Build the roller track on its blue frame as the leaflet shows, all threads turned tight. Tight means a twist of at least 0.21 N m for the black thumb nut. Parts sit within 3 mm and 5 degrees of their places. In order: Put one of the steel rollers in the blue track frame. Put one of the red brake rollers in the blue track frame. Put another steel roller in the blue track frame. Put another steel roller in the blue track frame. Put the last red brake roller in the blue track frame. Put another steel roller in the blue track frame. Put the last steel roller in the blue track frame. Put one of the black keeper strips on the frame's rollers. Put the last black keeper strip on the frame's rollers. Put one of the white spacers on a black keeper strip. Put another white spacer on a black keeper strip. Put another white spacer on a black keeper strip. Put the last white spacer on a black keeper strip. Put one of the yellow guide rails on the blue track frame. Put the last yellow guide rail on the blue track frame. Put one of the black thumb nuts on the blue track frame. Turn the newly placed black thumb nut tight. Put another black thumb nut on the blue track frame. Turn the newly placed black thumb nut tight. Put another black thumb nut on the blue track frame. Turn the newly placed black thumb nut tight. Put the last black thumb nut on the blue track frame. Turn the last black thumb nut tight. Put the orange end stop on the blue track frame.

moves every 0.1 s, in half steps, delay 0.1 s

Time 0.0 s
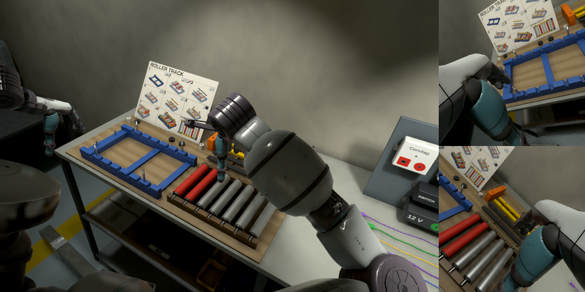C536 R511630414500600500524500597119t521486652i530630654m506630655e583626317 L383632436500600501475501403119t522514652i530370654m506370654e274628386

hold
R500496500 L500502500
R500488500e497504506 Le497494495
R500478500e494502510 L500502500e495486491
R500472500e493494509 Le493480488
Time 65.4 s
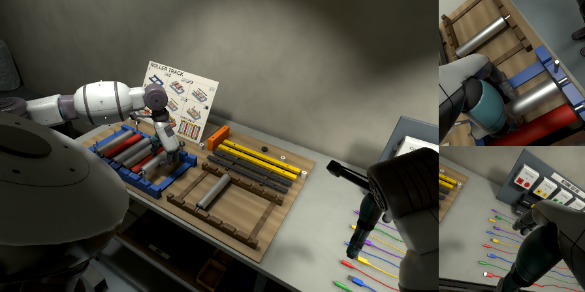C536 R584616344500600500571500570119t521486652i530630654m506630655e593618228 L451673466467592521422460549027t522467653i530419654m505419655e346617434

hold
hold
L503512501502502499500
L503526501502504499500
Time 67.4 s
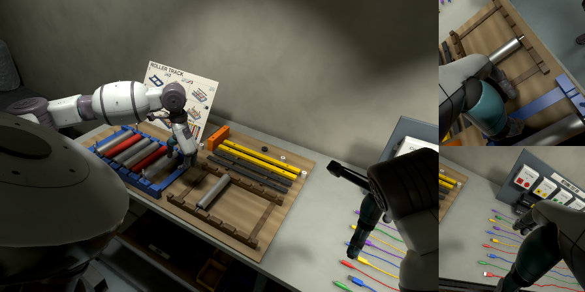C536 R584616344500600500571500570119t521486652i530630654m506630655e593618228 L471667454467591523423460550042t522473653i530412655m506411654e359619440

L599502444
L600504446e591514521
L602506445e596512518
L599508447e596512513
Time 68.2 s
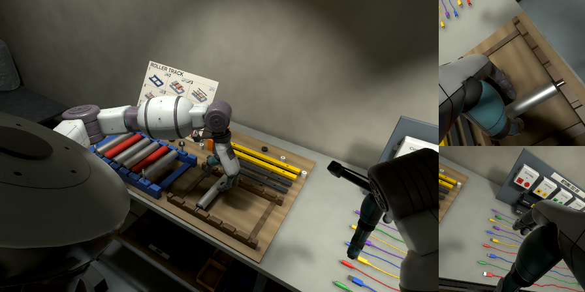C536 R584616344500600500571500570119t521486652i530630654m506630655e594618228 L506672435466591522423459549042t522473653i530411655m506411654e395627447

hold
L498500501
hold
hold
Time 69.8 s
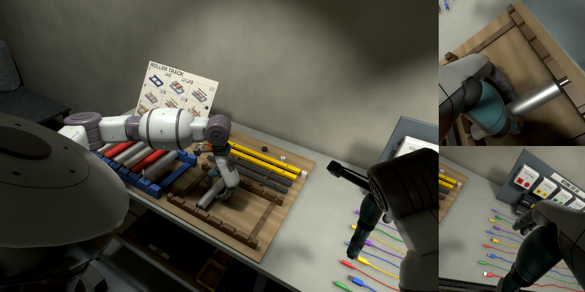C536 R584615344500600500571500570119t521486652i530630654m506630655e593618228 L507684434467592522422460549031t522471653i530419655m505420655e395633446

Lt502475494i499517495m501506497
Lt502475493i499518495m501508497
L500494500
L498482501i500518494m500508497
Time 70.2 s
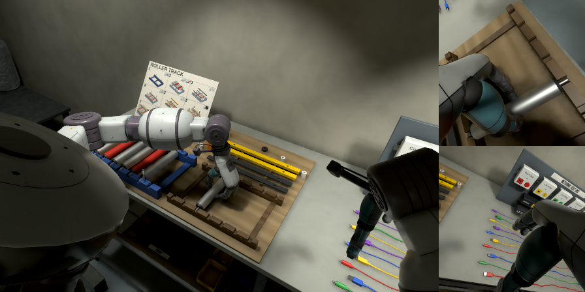C536 R584615344500600500571500570119t521486652i530630654m506630655e593618228 L506684435467592522422460549028t521468653i530420655m506419654e395633446

L497456502e498476504
L487434505
L463428519
L432444535
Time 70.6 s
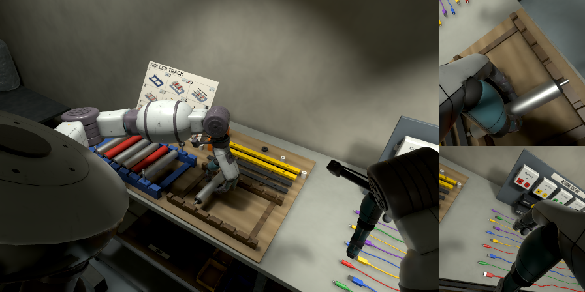C536 R584615344500600500571500570119t521486652i530630654m506630655e593617228 L505674435467592522422460549028t521468653i530420655m506419654e394629447

L411468550
L401488553
L400500554e404480482
L401500553e406478478
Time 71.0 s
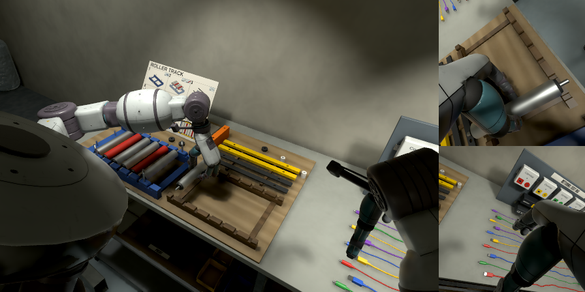C536 R584615344500600500571500570119t521486652i530630654m506630655e593618228 L487669445467592522422461549028t521468653i530420655m506419654e378624445

L403498552e411478475
L406502550e418478474
L424514540
L447526529
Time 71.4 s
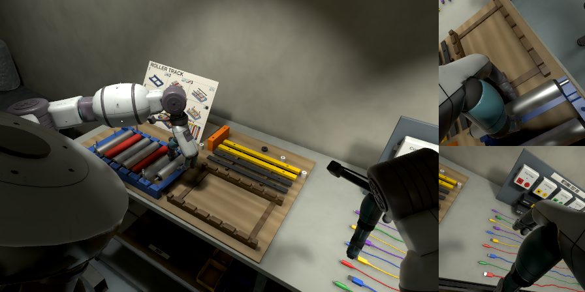C536 R584616344500600500571500570119t521486652i530630654m506630655e593618228 L467670456467592522422460549028t521468653i530420655m506419654e359620440

L476520514
L493508504
L502498499
hold
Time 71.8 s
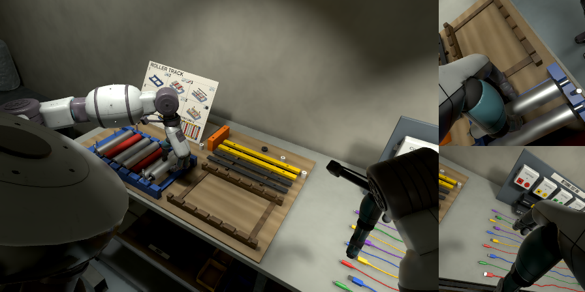C536 R584615344500600500571500570119t521486652i530630654m506630655e593618228 L462673459467592522422460549028t521468653i530420655m506419654e354619438

L500502500
L502514499500498500500t504476493
L503526498500496500500
L503530498
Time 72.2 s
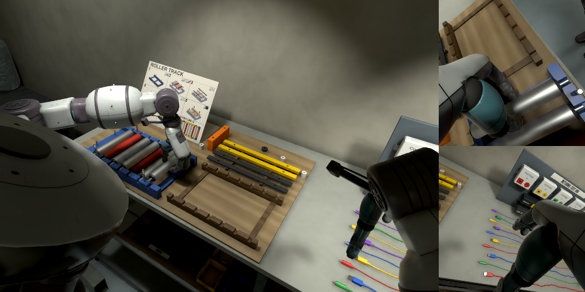C536 R584615344500600500571500570119t521486652i530630654m506630655e593618228 L462675458466592521422460548028t521468653i530420655m506419654e354620438

L502528499t502482495i499514496m500506498
L500520500500500500500t501494499i500505499m500502500
L500510500t499500500i500499500m500499500
L502504499t501500500
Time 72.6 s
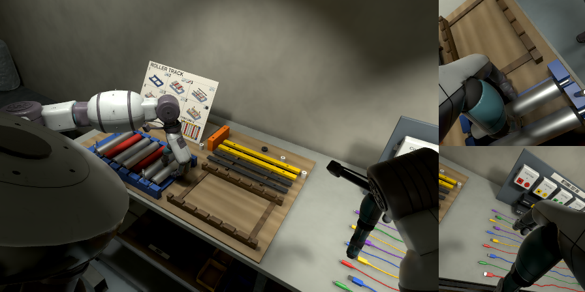C536 R584615344500600500571500570119t521486652i530630654m506630655e593618228 L463680458466592521422460548029t521469653i530420655m506419655e354621438

Lt500501500i500499500m500499500
L502498499i500499500m500499500
L502490499t500502500i500497500m500497500
L502462499t500505500i500493500m500494500
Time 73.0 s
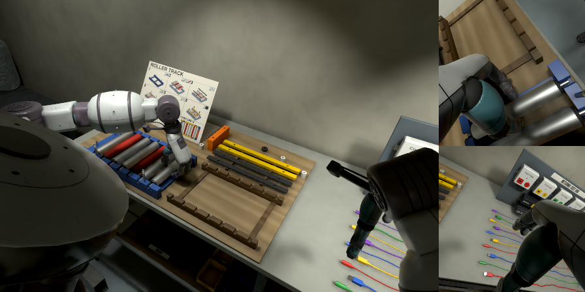C536 R584615344500600500571500570119t521486652i530630654m506630655e593618228 L463680458466592521422460548032t521471653i530418655m506417655e354621438

L504436500500496500500t500497500i500500499m500501500
L526436501501486495500i500504499
L549456504502474492500t501488498i500509498m500506499
L563482505503466489500t500498500i500501500m500501500
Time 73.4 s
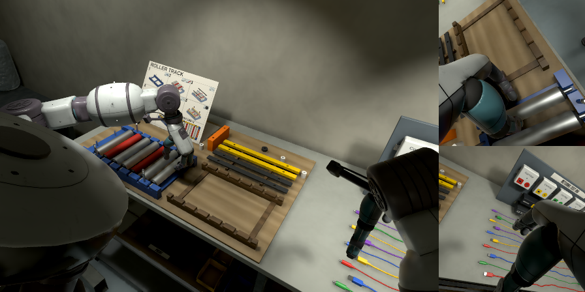C536 R584615343500600500571500570119t521486652i530630654m506630655e593618228 L466669458467592519418462542031t521469653i530418654m506417655e355620438

L567498507502462487500t500496499i500501500m500501499e529504511
L567506507504462486500t499502501i500497501m500499500e527502510
L566506506504462486500
L567508503504462486500t500502501
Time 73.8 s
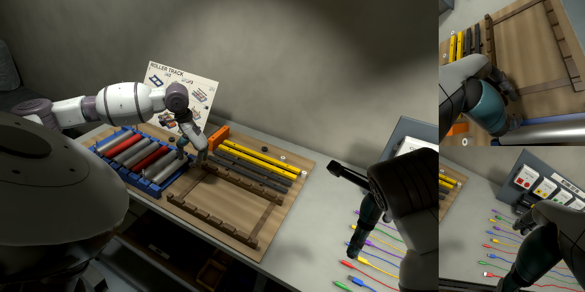C536 R584616344500600500571500570119t521486652i530630654m506630655e593618228 L480668459470595513407468518026t521465653i530419654m506418654e362620441

L568506505505462485500
L567508507505464485500
L566508506505464485500
L566508506505462485500
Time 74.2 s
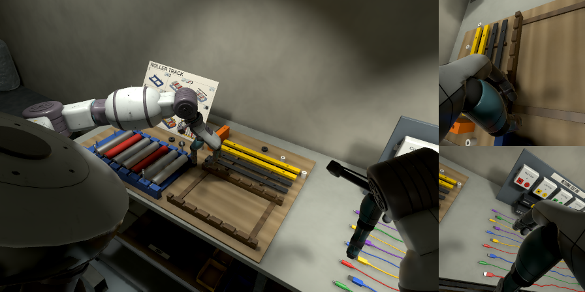C536 R584615344500600500571500570119t521486652i530630654m506630655e593618228 L494670460477597507403477493028t521467654i530418654m506418654e368623443

L568508505505462485500
L568508505504462486500
L567508503505462488500
L565508504506462487500
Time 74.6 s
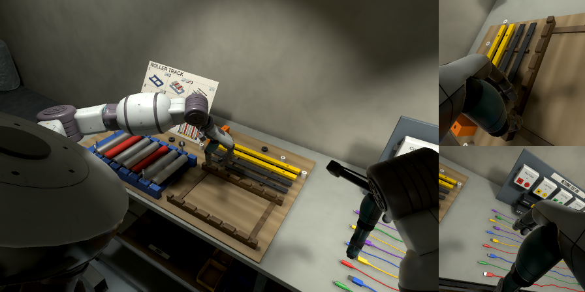C536 R584615344500600500571500570119t521486652i530630654m506630655e593618228 L508671461484599504407486466028t521467654i530418655m506418654e377627444

L565508504505464485500e551518505
L566508506505464485500e553516504
L567508503504462486500e558518503
L567510503505462488500e564520502
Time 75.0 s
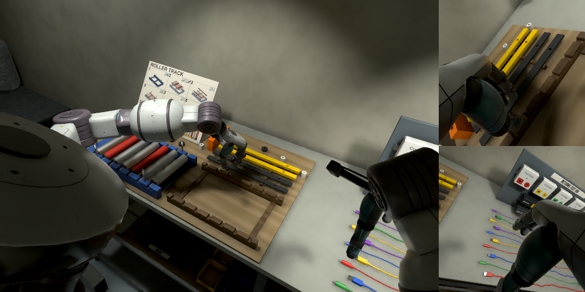C536 R584615344500600500571500570119t521486652i530630654m506630655e593618228 L522672461492600503418496443028t521467654i530418655m506418654e387630446

L567512503506462487500
L568508505506462487500
L564512502505464488500
L552522502504470491500
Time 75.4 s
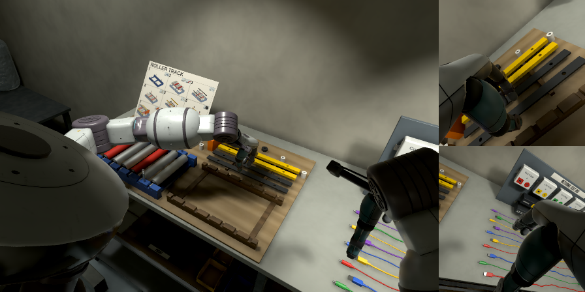C536 R584615344500600500571500570119t521486652i530630654m506630655e593618228 L536674462500600504436504423028t521467654i530418655m506418654e401635446

L536534502503480494500
L517526502502490496500
L505510501
L500500500502498499500
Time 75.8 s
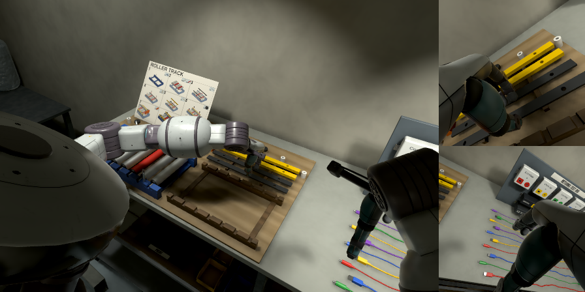C536 R584616344500600500571500570119t521486652i530630654m506630655e593618228 L542678462504600506447507416028t521467654i530418655m506418654e410640444

hold
hold
L500516500
L499530498500502500500
